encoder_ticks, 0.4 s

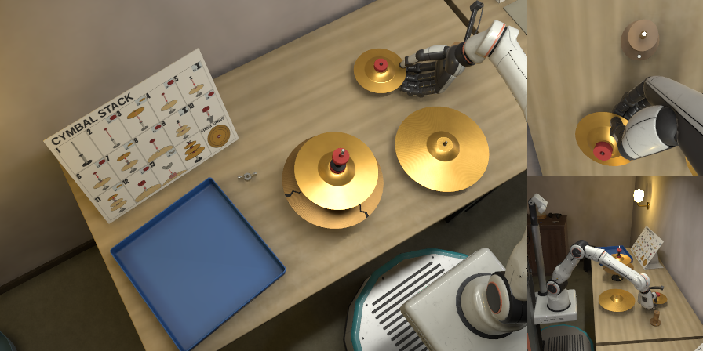R joints 30 26 88 15 68 66, 723 -189 61, 66 64 -38, -19 -35 -92, 0, tips 29 84 159, 30 100 179, 6 97 178, -18 98 173, -39 100 155. Torso joints 341. Camera 253 585 1335, 29 -20 -94, -55 -83 0
2392,2339,3050,2224,2819,2803,0,29,84,159,30,100,179,6,97,178,-18,98,173,-39,100,155,341

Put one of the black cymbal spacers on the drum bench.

2368,2331,3032,2055,2837,2896,4,28,76,163,30,103,179,6,101,178,-18,99,173,-39,101,155,341
